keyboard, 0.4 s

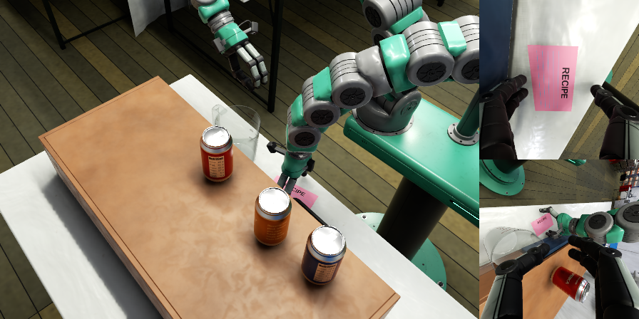R 36 713 804, 49 64 -59, 41 -77 -49, 28, tips 0 -23 146, 12 22 147, -12 22 147. L 140 944 660, 0 100 0, 57 0 82, 99, tips 0 59 146, 12 -58 147, -12 -58 147. Camera 973, 0 78 62, 100 0 0

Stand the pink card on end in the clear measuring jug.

L> a2 f9 s2 q2 l1
